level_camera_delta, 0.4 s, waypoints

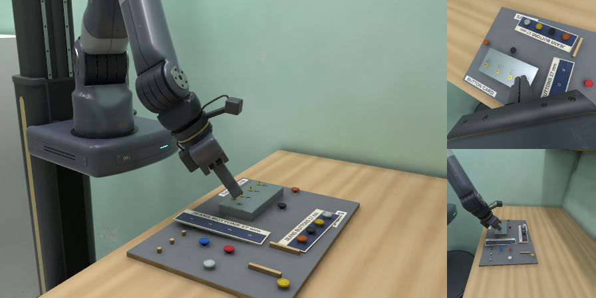R 25 299 737, 55 83 10, 18 0 -98, 1. Camera 355, 0 29 96, 100 -2 0

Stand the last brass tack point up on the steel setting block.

R498504500500500500499
